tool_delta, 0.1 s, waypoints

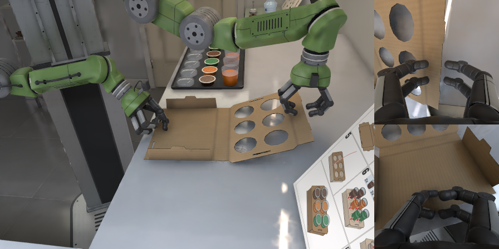R -122 531 766, 66 70 -28, -38 0 -92, 0, tips 1 -3 145, 18 11 108, -18 11 108, -18 -11 108. L 266 481 716, -9 100 1, 99 9 -13, 27, tips 18 21 131, 18 -22 131, -18 -22 131, -18 22 131. Base. Camera 545, -5 56 82, 100 9 0

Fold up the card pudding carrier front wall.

R493500504500498500506t498489503i500500500m500500500r500500500 L500500499499500500499t500500500i500500500m500500500r500500500 B500500499
